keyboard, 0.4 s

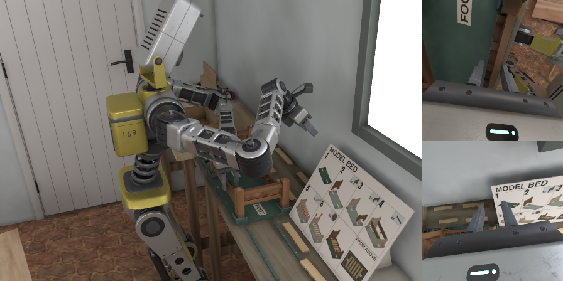R 287 617 1295, 60 77 23, 36 0 -93, 36. L 20 876 1388, 0 100 0, -96 0 -27, 36. Base. Camera 933, -3 44 90, 100 6 0

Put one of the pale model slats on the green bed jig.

L> d17 r39 w20 k3 q5 l1 x6
